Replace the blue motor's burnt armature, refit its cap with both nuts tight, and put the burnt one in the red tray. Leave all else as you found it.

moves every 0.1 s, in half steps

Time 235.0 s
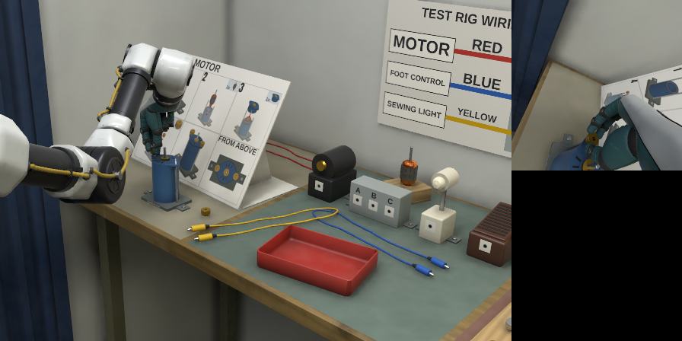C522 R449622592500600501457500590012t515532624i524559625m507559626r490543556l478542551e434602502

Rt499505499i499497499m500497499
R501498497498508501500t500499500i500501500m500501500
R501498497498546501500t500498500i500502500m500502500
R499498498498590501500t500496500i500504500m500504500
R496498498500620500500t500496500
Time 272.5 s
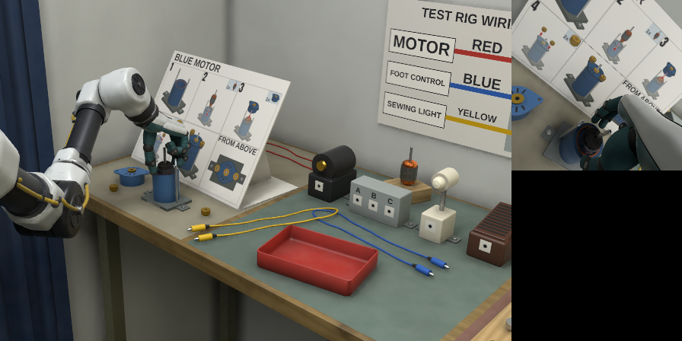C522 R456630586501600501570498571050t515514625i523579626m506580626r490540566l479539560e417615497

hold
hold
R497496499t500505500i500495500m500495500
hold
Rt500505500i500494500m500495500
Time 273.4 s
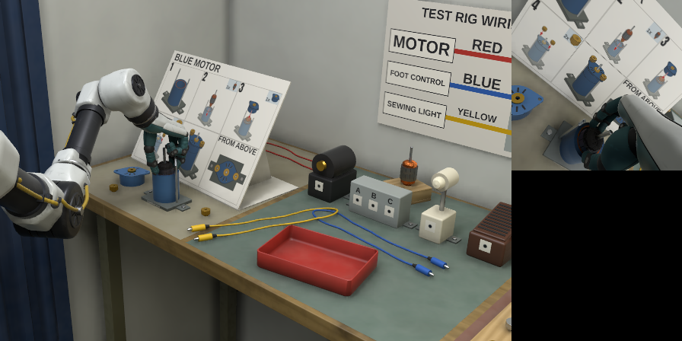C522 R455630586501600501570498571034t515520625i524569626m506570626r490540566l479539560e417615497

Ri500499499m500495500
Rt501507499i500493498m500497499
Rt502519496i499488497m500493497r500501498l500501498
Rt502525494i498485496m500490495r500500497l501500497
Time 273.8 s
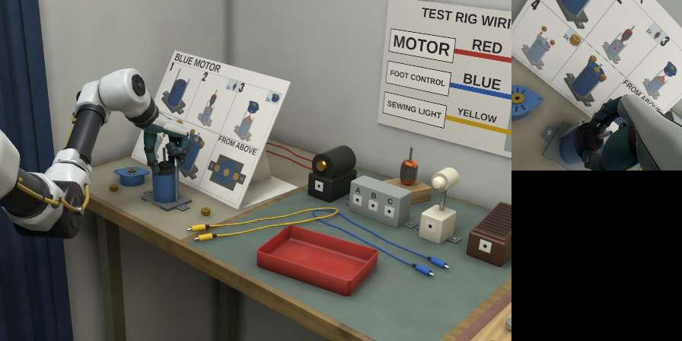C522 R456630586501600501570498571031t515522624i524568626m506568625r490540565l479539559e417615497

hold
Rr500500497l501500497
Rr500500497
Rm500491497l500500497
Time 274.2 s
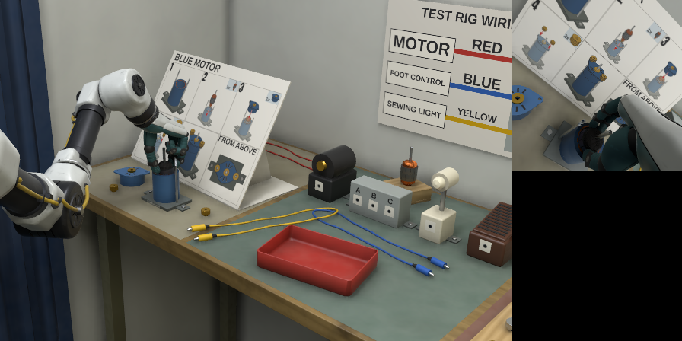C522 R455630586501600501570498571030t515522624i524568626m506568625r490540561l479539555e417615497

Rr500500497l500500498
hold
Rr500501497l500501498
hold
R498492497
R498486497r499501499l500501499
R499476498t503523494i498485496m500490496l500501499
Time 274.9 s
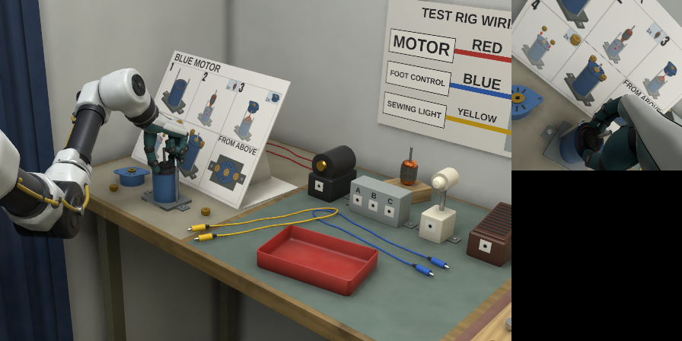C522 R456630586501600501570498571030t515523624i524568626m506568625r490541557l479540552e417615497

R497460499t503527492i498484495m500488495r500501499
R496444498t503530491i498482495m499487495r500501499l500501499
R496446498t503531490
R499462498m499487495r500501499
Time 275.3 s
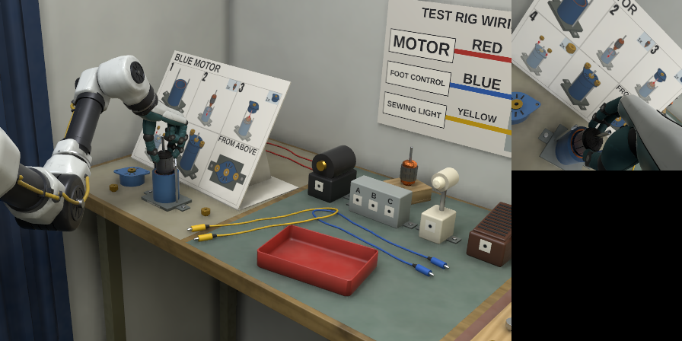C522 R455622586501600502570498571029t515523624i525567626m506567625r490542556l478542551e417612499

Ri497482494r500501499
hold
hold
R496480498
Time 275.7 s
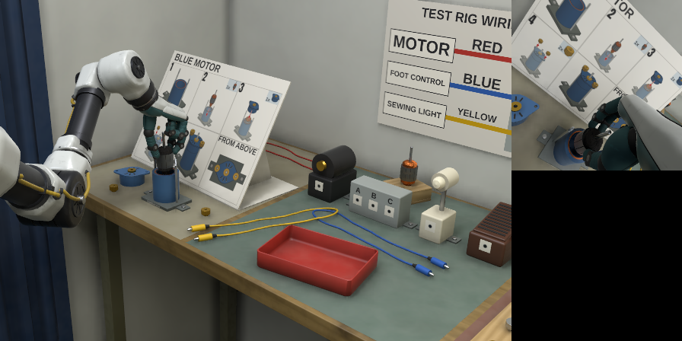C522 R456621586501600501570498571029t515523624i525567626m505567625r490543556l478542551e418611500

R496464498
R497440499
R501424495
R519412482497492499500
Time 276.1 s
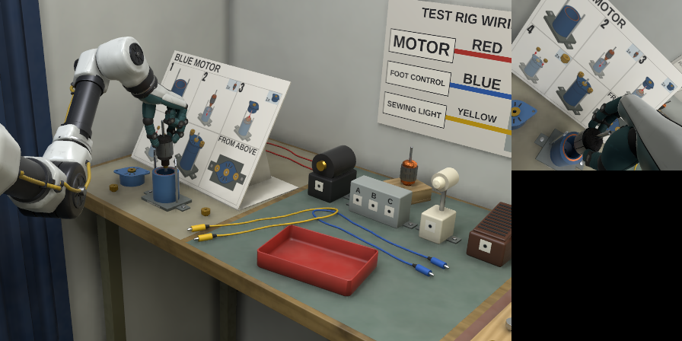C522 R456613586501600501570498572029t515523624i525567626m505567625r490543556l478542551e418607503

R541414464495482496500
R569444445494464490500t504531489
R586478430494452485500
R597506421494444482500
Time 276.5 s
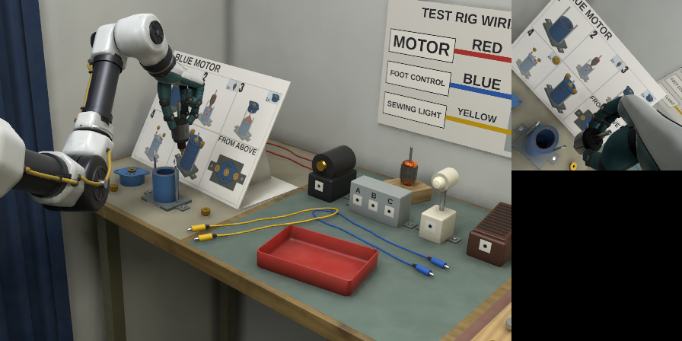C522 R467603577507600499554497584029t515523624i525567626m505567625r490543556l478542551e430606501

R598514418494446482500
R596516419494446482500
R595516420494448482500
R595516420495448484500
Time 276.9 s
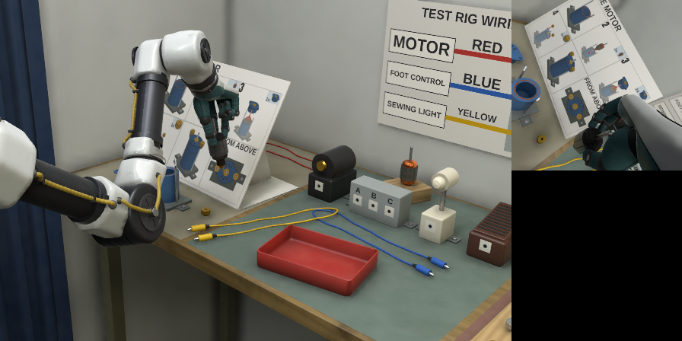C522 R487606562519598499521497598029t515523624i525567626m505567625r490543556l478542551e454612483

R596516419495448484500
R595514420495448484500t504531490i496481494
R588514424496452486500
R559506446498466489500
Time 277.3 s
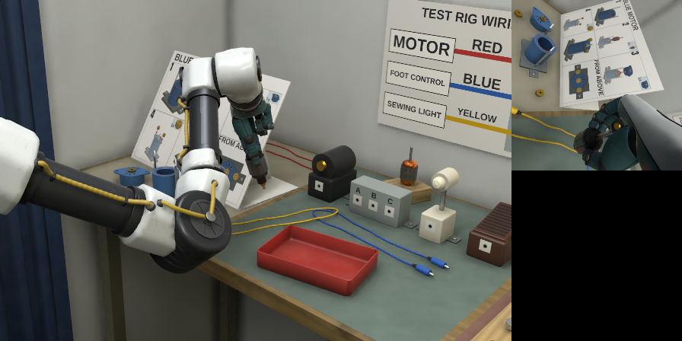C522 R505610548529596504487500599029t515523624i524568626m505567625r490543556l478542551e480602455

hold
hold
hold
R498496501
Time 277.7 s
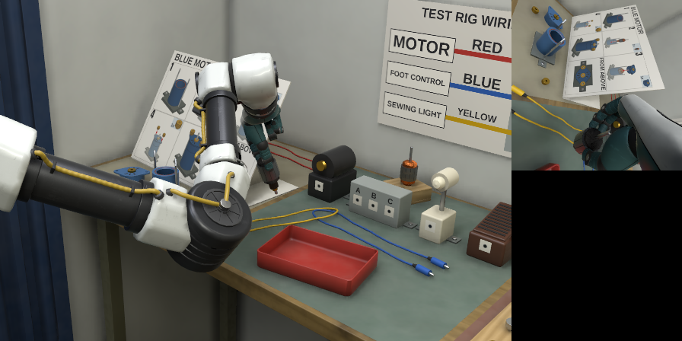C522 R509611545531595506480500598029t516523624i524568626m505567625r490543556l478542551e484597448

hold
hold
R500494496
hold
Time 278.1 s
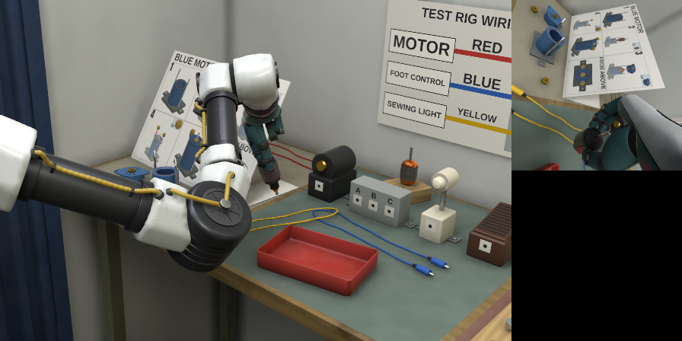C522 R509611545530595506481500598029t516523624i524568626m505567625r490543556l478542551e484597448

R499494498
hold
Rt502531489m501488495
hold
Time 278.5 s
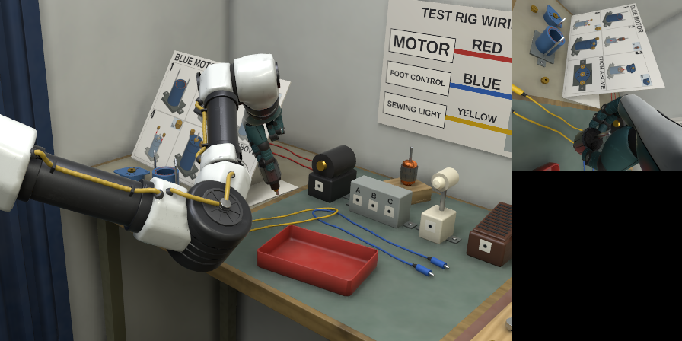C522 R509611545530595506481500598029t516523624i524568626m505567625r490543556l478542551e484597448

B500498496
B498492482
B495483464
B493476451
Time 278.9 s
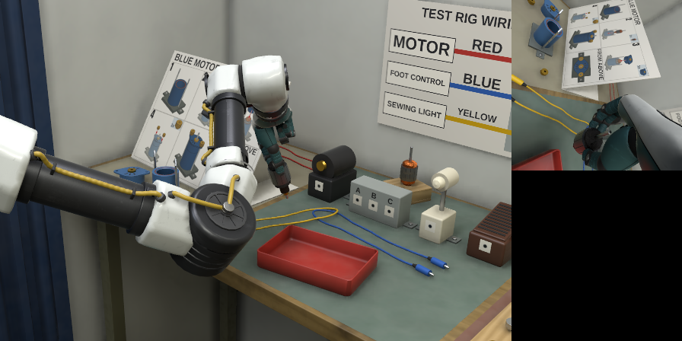C522 R517611537531595504485500599029t516523624i524568626m506567625r490543556l478542551e488596440

B494476450
B495481459
R488492503500500500500 B497489477
hold
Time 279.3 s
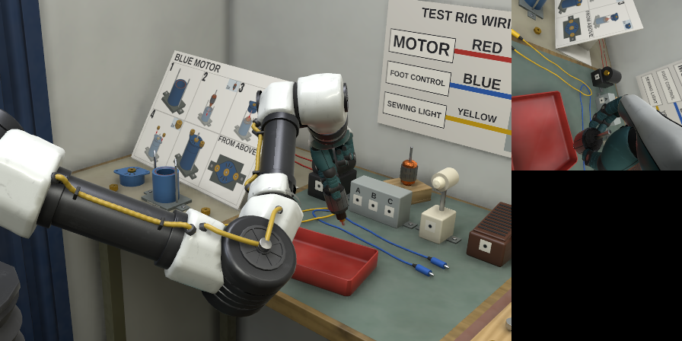C522 R538612514530595501497500600029t516523624i524568626m506567625r490543556l478542551e496596423

hold
hold
hold
hold
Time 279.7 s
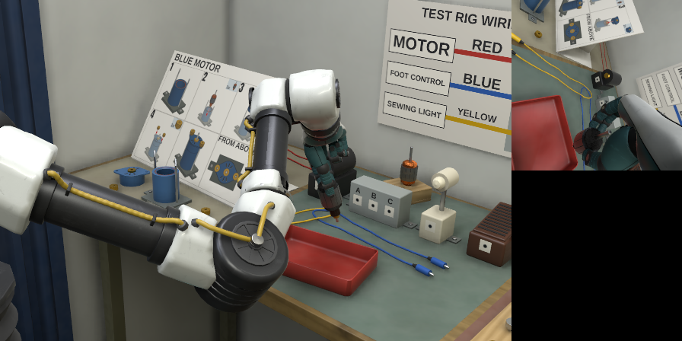C522 R535611516531595501497500600029t516523624i524568626m506567625r490543556l478542551e496597423

hold
hold
Rt501531490m500488496
hold
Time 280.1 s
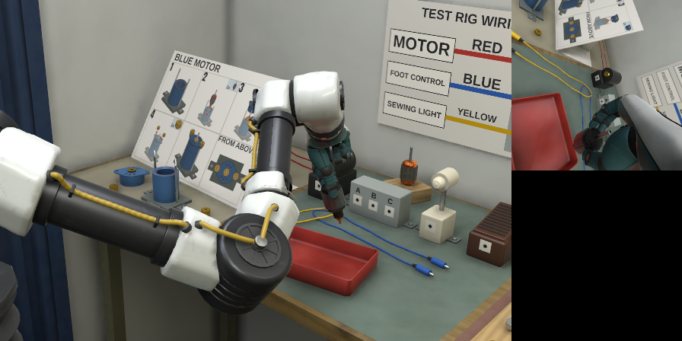C522 R536611515531595501497500600029t516523624i524568626m506567625r490543556l478542551e496596423

hold
hold
R496516498501500486500
R492538498501500471500
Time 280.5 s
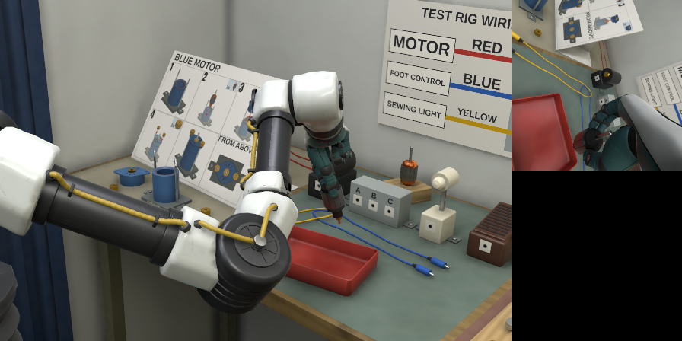C522 R536611515531595501497500600029t514523624i524568626m506568625r490543556l478542551e496597422

R489554497501500462500
R489552497502500460500
R489552497502500460500
R489552497501500462500
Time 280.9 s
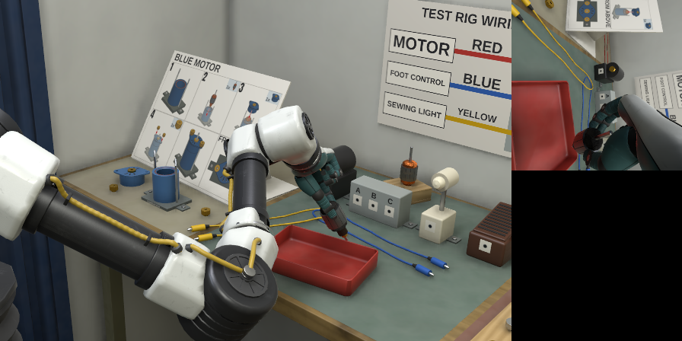C522 R536621515553585502497500600029t514523624i524568626m507568625r490543556l478542551e490606417

R492550498501500474500
R495546499
R497538499t504531490m499487495
R497528499
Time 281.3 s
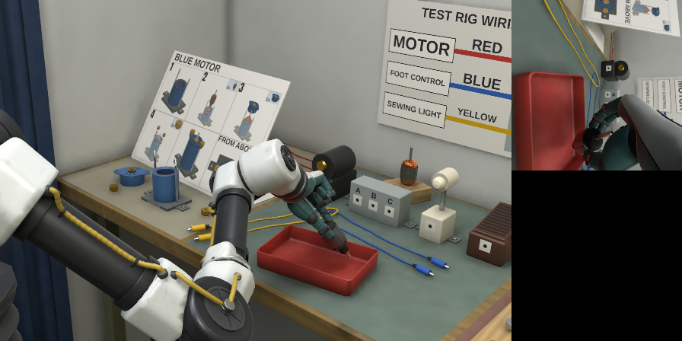C522 R535632515564577502497500600029t514523624i524568626m506568625r490543556l478542551e484615417

R497516499
R496510498
R497502499
R497498499
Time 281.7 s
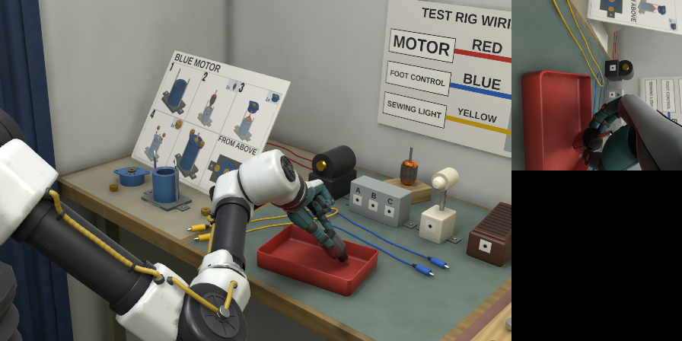C522 R535636515564577502497500600029t515523624i524568626m506567625r490543556l478542551e482617417

hold
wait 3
R496494500
hold
hold
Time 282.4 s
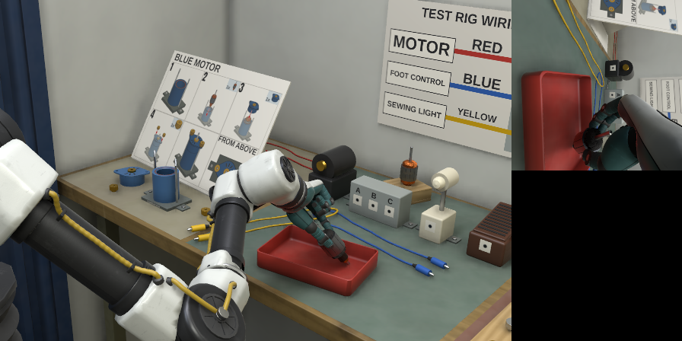C522 R535636515564577502497500600029t515523624i524568626m506567625r490543556l478542551e482617417

hold
R488502500t502528491i498482494m501489495
R478510499t501524493i498484495m501491496
R473516498t501522494i498485496m501492497
R473518498t501520495i497487496m500493498
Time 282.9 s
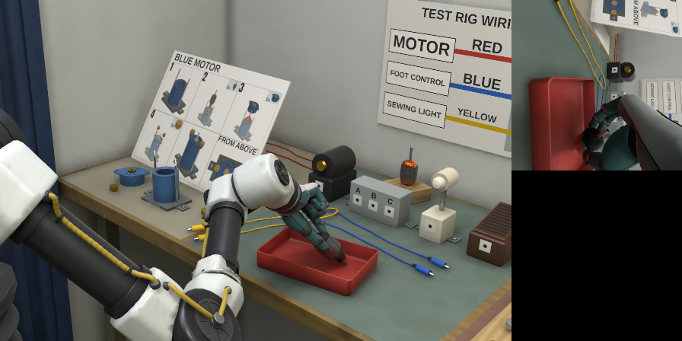C522 R533637515564577502497500600030t515523624i524568626m507567625r490543556l478542551e480620417

R477522500t501519495m500494498
R479522501t501514497i498491497m500496499
R487514498t501505499i500497499m500499500
Rt500499500i501502500m500501500
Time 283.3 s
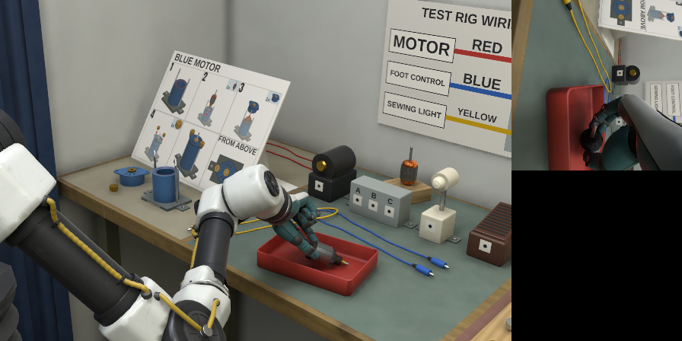C522 R529642515564577502497500600030t514522624i524567626m507568625r490543556l478542551e476623417

Rt500496500i501504500m500503500
R497498499t500495500i500506500m500505500
Rt501489500i500514500m500513500r500498504l500498504
Rt501493500i499511500m500510500r500499503l500499503
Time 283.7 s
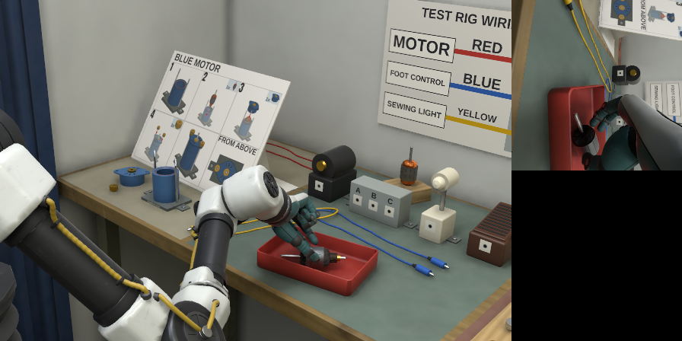C522 R529642515564577502497500600042t514517624i524574626m507574625r490542556l478541551e476623417

Ri500506500r500498507l501498506
Rr500499504
Rt500502500i500499500l500500503
Rr500500502l500500502
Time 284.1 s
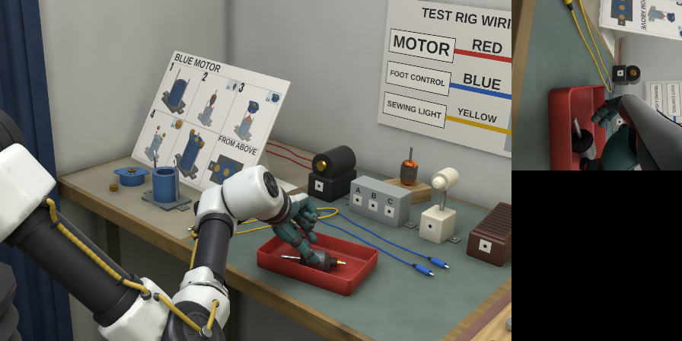C522 R529642515564577502497500600053t515512624i524580626m507581625r490540563l478540557e476623417

Rt500503500r500500502l500500502
hold
Rr500500502
Rr500500502
Rt501503500
